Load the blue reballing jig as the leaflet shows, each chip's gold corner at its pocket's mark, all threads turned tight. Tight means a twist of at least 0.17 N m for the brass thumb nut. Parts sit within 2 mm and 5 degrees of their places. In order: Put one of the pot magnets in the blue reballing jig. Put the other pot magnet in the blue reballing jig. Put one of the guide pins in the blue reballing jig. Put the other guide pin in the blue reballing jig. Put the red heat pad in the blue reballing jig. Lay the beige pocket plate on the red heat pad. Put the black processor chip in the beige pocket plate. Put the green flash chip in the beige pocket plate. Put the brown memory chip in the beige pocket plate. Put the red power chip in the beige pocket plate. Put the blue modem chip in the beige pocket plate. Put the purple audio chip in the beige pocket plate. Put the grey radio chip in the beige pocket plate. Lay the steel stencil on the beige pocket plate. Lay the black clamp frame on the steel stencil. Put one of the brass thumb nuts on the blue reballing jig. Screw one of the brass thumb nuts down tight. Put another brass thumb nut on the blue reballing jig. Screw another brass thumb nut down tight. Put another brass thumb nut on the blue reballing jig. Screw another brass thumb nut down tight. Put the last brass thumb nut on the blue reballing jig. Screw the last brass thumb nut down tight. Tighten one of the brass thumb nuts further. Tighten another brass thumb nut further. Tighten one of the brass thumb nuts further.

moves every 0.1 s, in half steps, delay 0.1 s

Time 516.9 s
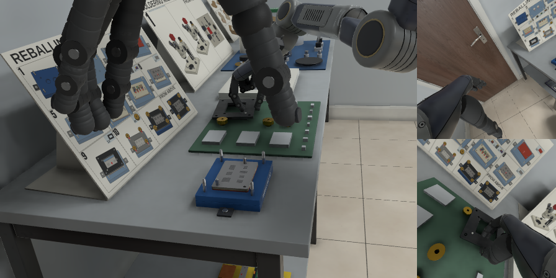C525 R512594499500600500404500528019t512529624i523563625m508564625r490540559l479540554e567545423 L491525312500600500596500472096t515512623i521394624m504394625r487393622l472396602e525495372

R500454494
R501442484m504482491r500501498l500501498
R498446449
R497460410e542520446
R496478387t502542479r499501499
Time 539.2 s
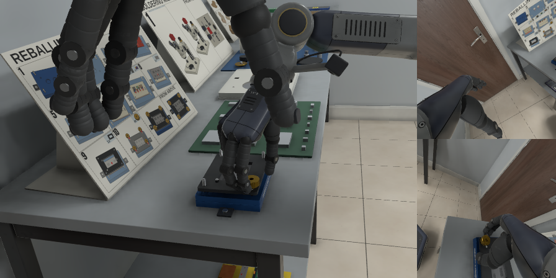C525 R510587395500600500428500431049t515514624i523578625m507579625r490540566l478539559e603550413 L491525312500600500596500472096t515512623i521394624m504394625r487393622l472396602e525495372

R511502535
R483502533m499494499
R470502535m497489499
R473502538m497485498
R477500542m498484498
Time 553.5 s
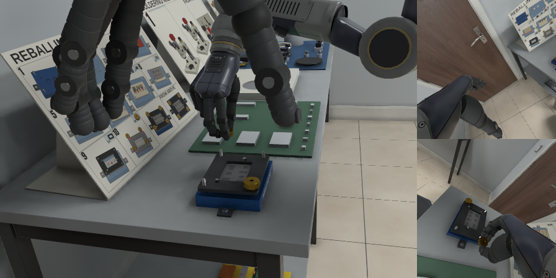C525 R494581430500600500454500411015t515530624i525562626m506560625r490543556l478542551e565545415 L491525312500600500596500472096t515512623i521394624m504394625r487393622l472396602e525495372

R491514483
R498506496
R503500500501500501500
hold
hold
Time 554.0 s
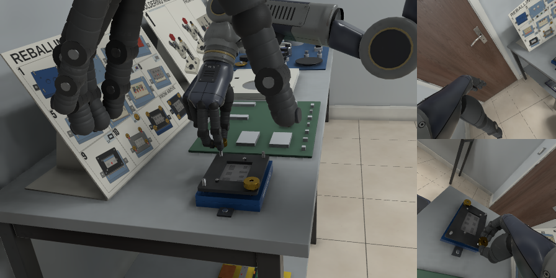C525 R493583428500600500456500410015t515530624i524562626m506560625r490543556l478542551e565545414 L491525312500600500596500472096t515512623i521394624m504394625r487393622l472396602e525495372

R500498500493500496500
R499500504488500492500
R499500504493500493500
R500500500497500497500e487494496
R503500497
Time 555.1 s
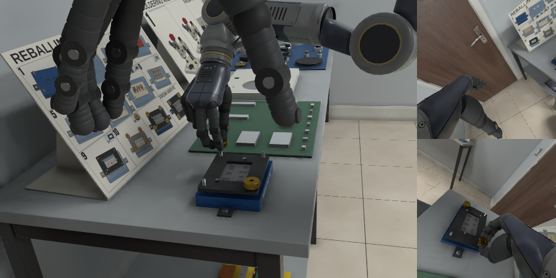C525 R493583428504600494456497410015t515530624i524562626m506560625r490543556l478542551e561543415 L491525312500600500596500472096t515512623i521394624m504394625r487393622l472396602e525495372

R500502500
R501504499
R501506499
R501506499
R503506500
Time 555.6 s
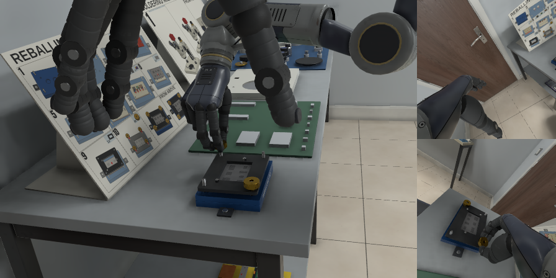C525 R492585428504600494456497410015t514530624i524561625m506560625r490543556l478542551e561543415 L491525312500600500596500472096t515512623i521394624m504394625r487393622l472396602e525495372

R503506500
R503506500
R503504500
hold
R501500501
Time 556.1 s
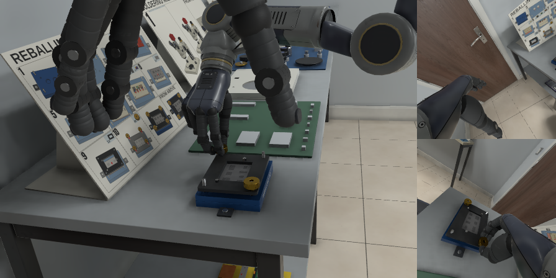C525 R493586428504600495456497410015t514530624i525561626m506560625r490543556l478542551e562543415 L491525312500600500596500472096t515512623i521394624m504394625r487393622l472396602e525495372

hold
R501500501500502500500
R501500501500516500500
R501500501500534500500
R501500501500560500500
R504500501500582500500
R504500501501594501500
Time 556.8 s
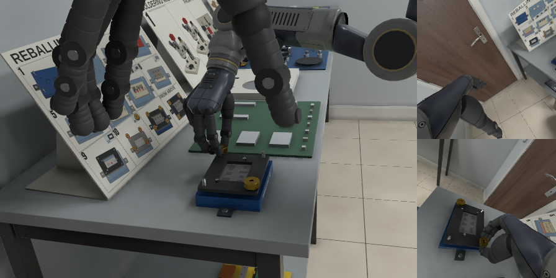C525 R493586428503600493428497430015t514530624i525561626m506560625r490543556l478542551e573547410 L491525312500600500596500472096t515512623i521394624m504394625r487393622l472396602e525495372

R504502501501596501500
R504500501500590500500t504516495i497487495
R504500501500584500500
R503500500501582501500
R503500500501580501500
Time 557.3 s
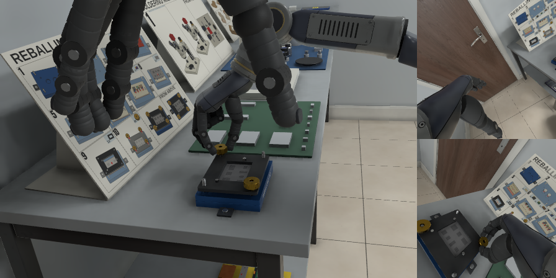C525 R493586428497600494400498506015t514530624i524561625m506560625r490543556l478542551e594550410 L491525312500600500596500472096t515512623i521394624m504394625r487393622l472396602e525495372

R504500498500580503500
R504500498499584501500
R501500499500578500500
R501498499501548501500
hold
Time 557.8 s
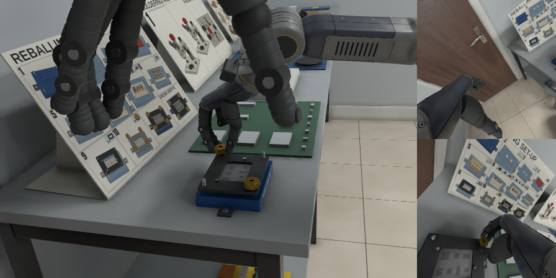C525 R493586428493600498429497570015t514530624i524561625m506559625r490543556l478542551e594550410 L491525312500600500596500472096t515512623i521394624m504394625r487393622l472396602e525495372

hold
Rt505516496
Rt502508498i499494498m500498499
Rt500499500i500501500m500501500
Rt500499500i500502500m500502500
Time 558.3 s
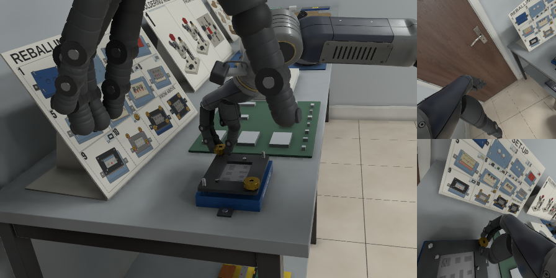C525 R493586428493600498431496572016t514529624i524561625m506559625r490543556l478542551e594550410 L491525312500600500596500472096t515512623i521394624m504394625r487393622l472396602e525495372

Rt500497500i500503500m500503500
Rt500497500i500504500m500504500
Rt500492500i500509500m500510500r500498502l500499502
Rt501487500i500515500m500517500r500499504
Rt501490500r501497505l501498506
Rr500499506l501499503
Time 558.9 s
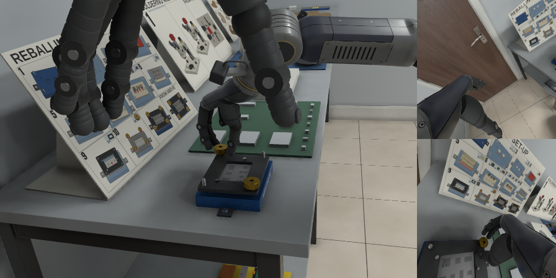C525 R493586428493600498431496572042t514518624i524574625m506574625r490541558l478541553e593550410 L491525312500600500596500472096t515512623i521394624m504394625r487393622l472396602e525495372

Ri499503500r500500504
Rr500500504l501499503
Rr500500502
R501500499501478499500r500500502
R501500499501442496500r500500502l500500502
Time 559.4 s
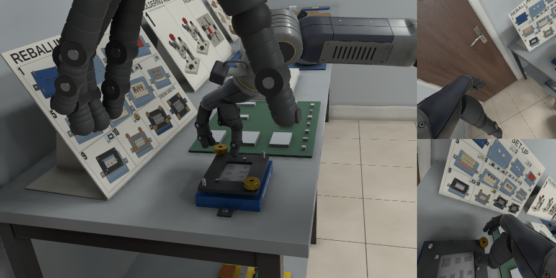C525 R493586428493600498429497571050t515514624i523579625m506579625r490540565l479539558e594550410 L491525312500600500596500472096t515512623i521394624m504394625r487393622l472396602e525495372

R500500500501420496500r500500501l500500501
R500498500501416499500
R500496500501416499500
R499496499503416500500
R500498497503414500500
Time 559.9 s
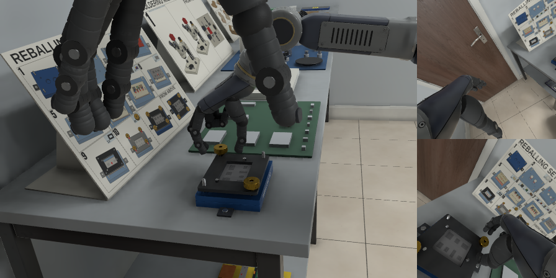C525 R493586428499600497400499505050t515514624i523580625m506580625r490540566l479539559e592550410 L491525312500600500596500472096t515512623i521394624m504394625r487393622l472396602e525495372

R500498497503410500500
R500498497504404501500
R507498496504414501500
R528498491503450500500
R544500494
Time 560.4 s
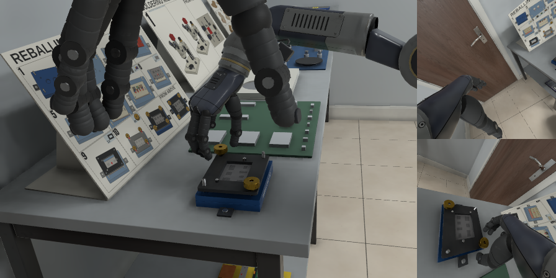C525 R494586427500600500426500433050t515514624i523580625m506580625r490540566l479539559e577549411 L491525312500600500596500472096t515512623i521394624m504394625r487393622l472396602e525495372

R547502514
R532502530
R502502532
R478502532m499493500
R470502535m497488499
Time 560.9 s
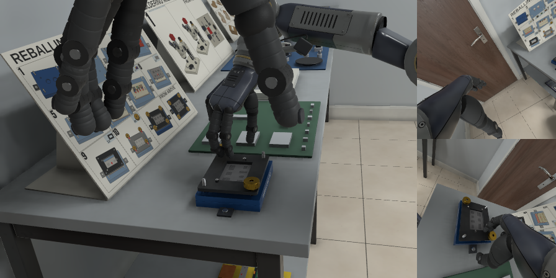C525 R500587430500600500429500430055t515514624i523580625m509590626r490540566l479539559e578549411 L492525312500600500596500472096t515512623i521394624m504394625r487393622l472396602e525495372

R476502538m497485499
R480500542i498494500m498486498
R482498525i497488500m499494499
R481496479i498486500m500502500
R491494442i500492499m501505501
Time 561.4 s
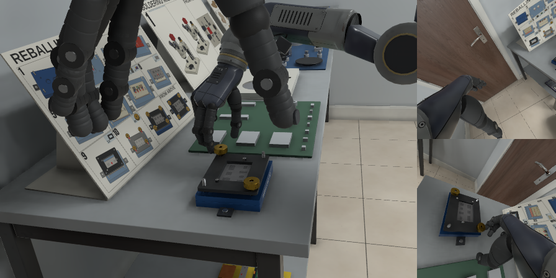C525 R493587437500600500428500431048t515514624i523580625m505574624r490540566l479539559e571547413 L491525313500600500596500472096t515512623i521394624m504394625r487393622l472396602e525495372

R525498438i501499500
R550500462i501503500
R551502501
R532504527
R500502533
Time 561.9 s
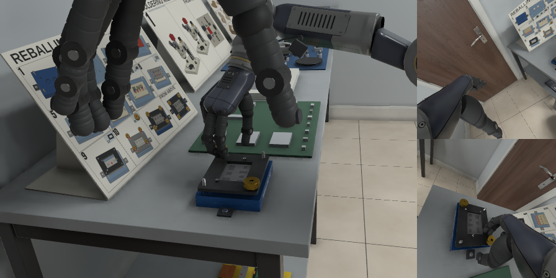C525 R501587428500600500428500431051t515515624i524579625m507583626r490540566l479539559e581549411 L492525312500600500596500472096t515512623i521394624m504394625r487393622l472396602e525495372

R480502533m499493499
R471502536m497489499
R476502538m497485498
R480500542m498486498
R481500526i496488500m499495499
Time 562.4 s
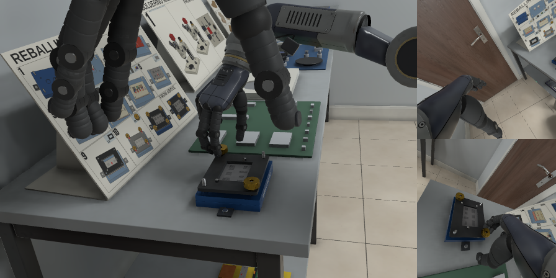C525 R496587435500600500428500430054t515514624i526590625m506578625r490540566l479539559e572547413 L491525312500600500596500472096t515512623i521394624m504394625r487393622l472396602e525495372

R480496481i497486500m500502501
R491494445i499490500m501504501
R525496438i500499500m501504501
R550500462i501503500
R551502501
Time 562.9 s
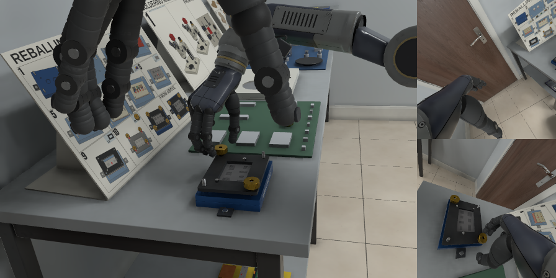C525 R495586429500600500428501431047t515514624i523575625m506578625r490540566l479539559e576548411 L491525312500600500596500472096t515512623i521394624m504394625r487393622l472396602e525495372

R533504529
R501502534
R478502532m499493499
R470502535m497489499
R476502538m497485498
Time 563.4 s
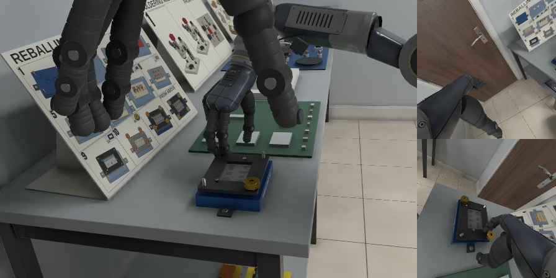C525 R498587432500600499429500430056t515515624i525582625m508589626r490540566l479539559e576548412 L491525312500600500596500472096t515512623i521394624m504394625r487393622l472396602e525495372

R480500542m498486498
R482498525i497488500e469490501
R480494481i498486500m500502501
R490494444i499490500m500505501
R525498438i500497500
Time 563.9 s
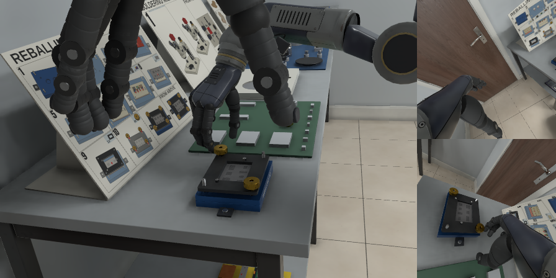C525 R492586434500600500428500431047t515514624i523577625m506576625r490540566l479539559e572547412 L491525313500600500596500472096t515512623i521394624m504394625r487393622l472396602e525495372

R550500462i500502500
R551502501i501504500
R533502529
R501502534
R478502532i500501500m499492499
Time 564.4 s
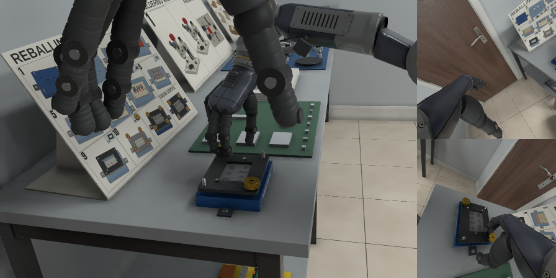C525 R502587430500600500428500430054t515515624i524579625m508588626r490540566l479539559e580549411 L492525312500600500596500472096t515512623i521394624m504394625r487393622l472396602e525495372

R473502535m498488499
R476502538m498485499
R480500542m499486498
R482498525i496488500m500495499
R480496481i497486500m500502500
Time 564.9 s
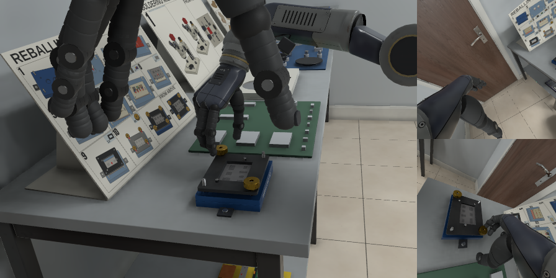C525 R494587437500600500428500431052t515514624i524588625m506575624r490540566l479539559e571547413 L491525312500600500596500472096t515512623i521394624m504394625r487393622l472396602e525495372

R480494451i499489500m501505501
R490494464i500498500
Ri501502500
Ri501504500m500501500
R500500500i501503500
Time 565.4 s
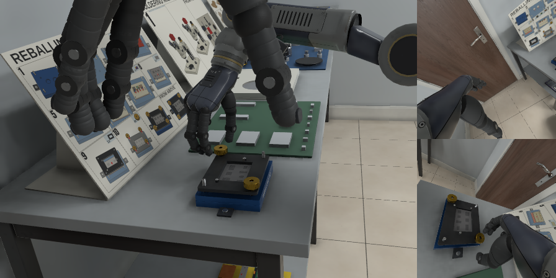C525 R491586431500600500428501431049t515515624i523577625m507579625r490540566l479539559e571547412 L491525312500600500596500472096t515512623i521394624m504394625r487393622l472396602e525495372

R510500493
R536500473
R554502471
R554504501
R533502529
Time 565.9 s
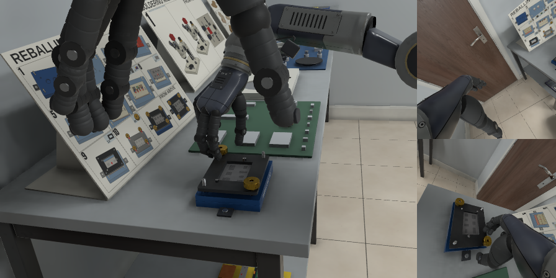C525 R499587427500600500428500431050t515515624i524579625m507580625r490540566l479539559e581549410 L491525312500600500596500472096t515512623i521394624m504394625r487393622l472396602e525495372

R500502533
R478502532m499493499
R471500533m497489499
R476500538m497485499
R480500542i497495500m498486499
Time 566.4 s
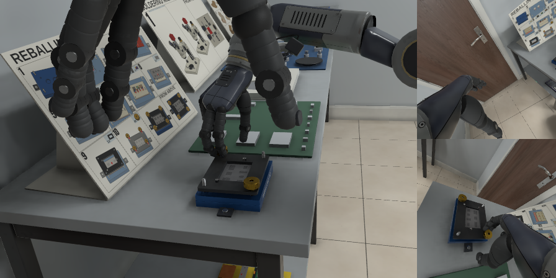C525 R497587433500600500429500430056t515514624i527587625m507584626r490540566l479539559e574548412 L491525312500600500596500472096t515512623i521394624m504394625r487393622l472396602e525495372

R482500525i496488500m499494499
R481496479i497485500m500502500
R490494444i499490500m501504501e511504480
R525496438i500497500m501504501
R550500462i501503500
